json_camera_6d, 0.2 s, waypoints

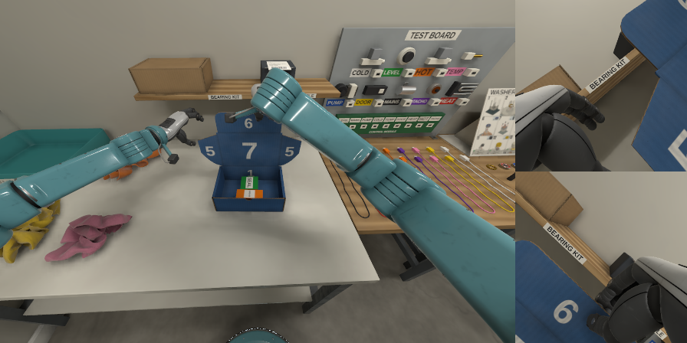R 3 -165 513, -3 31 95, -7 -95 31, 0, tips 16 42 121, 20 55 124, 5 54 124. L -220 -145 612, 27 5 96, -27 96 2, 75, tips 15 -2 125, 21 -92 126, 4 -92 125. Base. Head 0 44. Camera 1328, 0 -72 -70
{"right": {"position": [0.003, -0.165, 0.513], "rotation": [-0.997, 0.054, -0.054, -0.068, -0.948, 0.312], "gripper": 0.000, "thumb": [0.016, 0.042, 0.121], "index": [0.020, 0.055, 0.124], "middle": [0.005, 0.054, 0.124]}, "left": {"position": [-0.220, -0.145, 0.612], "rotation": [0.923, 0.270, -0.274, -0.274, 0.961, 0.022], "gripper": 0.075, "thumb": [0.015, -0.002, 0.125], "index": [0.021, -0.092, 0.126], "middle": [0.004, -0.092, 0.125]}, "base": [0.000, 0.000, 0.000], "head": [0.000, 0.769]}

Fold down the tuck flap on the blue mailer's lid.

{"right": {"position": [0.004, -0.153, 0.507], "rotation": [-0.997, 0.053, -0.054, -0.063, -0.976, 0.209], "gripper": 0.000, "thumb": [0.018, 0.057, 0.114], "index": [0.020, 0.042, 0.118], "middle": [0.005, 0.049, 0.121]}, "left": {"position": [-0.219, -0.145, 0.612], "rotation": [0.923, 0.270, -0.274, -0.274, 0.961, 0.022], "gripper": 0.075, "thumb": [0.015, -0.002, 0.125], "index": [0.021, -0.092, 0.126], "middle": [0.004, -0.092, 0.125]}, "base": [0.000, 0.000, 0.000], "head": [0.002, 0.768]}
